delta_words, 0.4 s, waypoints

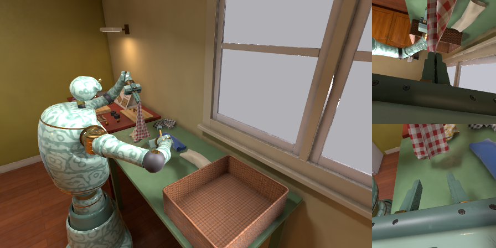R -224 659 1130, -52 41 75, 82 0 57, 47. L -317 426 1265, 49 62 -61, 78 0 62, 2. Base. Camera 819, 0 43 90, 100 0 0

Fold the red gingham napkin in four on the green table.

R left 42 down 15 away 36 tipaway 13 cw 8 tipleft 8 close 9 L right 0 tipaway 0 open 3 B500500500
